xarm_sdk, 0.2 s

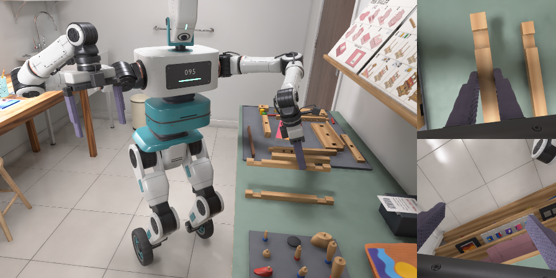R 313 -394 1024, 14 3 -99, -26 97 0, 128. L 574 226 844, 22 26 -94, 78 -63 0, 23. Base. Camera 1153 -564 1379, -75 49 -44, 54 84 3
right.set_servo_cartesian([313.0, -393.7, 1023.6, -179.9, 8.1, -165.0])
right.set_gripper_position(850)
left.set_servo_cartesian([573.7, 226.3, 844.3, 179.8, -19.9, 51.2])
left.set_gripper_position(156)
base.move(0.0, 0.0, 0.0)

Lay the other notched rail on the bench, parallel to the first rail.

right.set_servo_cartesian([312.9, -393.7, 1023.6, -179.9, 8.1, -165.0])
left.set_servo_cartesian([561.2, 236.5, 835.3, 179.8, -19.9, 51.2])
left.set_gripper_position(3)
